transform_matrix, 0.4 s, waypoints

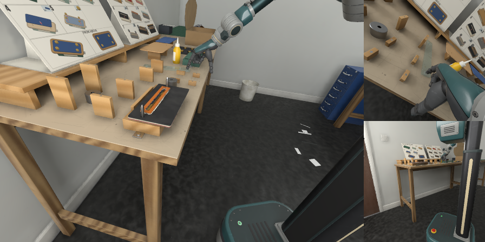R 276 -581 821, -1 -2 -100, 91 -42 0, 70, tips 16 -11 123, 15 106 123, 6 43 74, -10 40 66, -21 39 60. Base. Camera 533 197 1075, -20 -80 -57, -98 19 8
matrix: 0.423 0.906 -0.009 0.276 0.906 -0.423 -0.018 -0.581 -0.020 0.000 -1.000 0.821; gripper: 0.070; thumb: 0.016 -0.011 0.123; index: 0.015 0.106 0.123; middle: 0.006 0.043 0.074; ring: -0.010 0.040 0.066; little: -0.021 0.039 0.060
base: 0.000 0.000 0.000

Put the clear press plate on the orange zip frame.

matrix: 0.417 0.909 -0.011 0.264 0.909 -0.417 -0.016 -0.581 -0.019 -0.004 -1.000 0.819; gripper: 0.068; index: 0.015 0.101 0.124; middle: 0.006 0.044 0.073
